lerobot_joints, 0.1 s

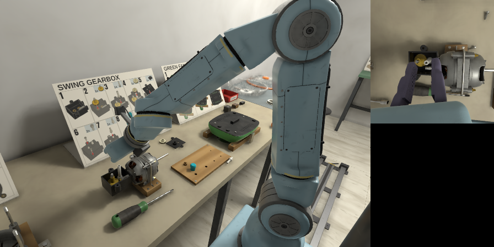R joints -20 7 12 128 -54 21 -120, 462 197 138, 57 10 -82, 18 -98 0, 25. Torso joints 365. Base. Camera 16 458 509, 57 -67 -47, -73 -68 7
{"j1.pos": -19.9, "j2.pos": 6.7, "j3.pos": 12.2, "j4.pos": 128.1, "j5.pos": -54.4, "j6.pos": 20.7, "j7.pos": -120.3, "grip.pos": 35, "t1.pos": 364.8, "forward.pos": 0.0, "left.pos": 0.0, "turn_left.pos": 0.0}

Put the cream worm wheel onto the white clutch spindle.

{"j1.pos": -14.8, "j2.pos": 4.6, "j3.pos": 12.3, "j4.pos": 126.8, "j5.pos": -46.7, "j6.pos": 23.8, "j7.pos": -129.2, "grip.pos": 35, "t1.pos": 364.7, "forward.pos": 0.0, "left.pos": -0.2, "turn_left.pos": 0.0}
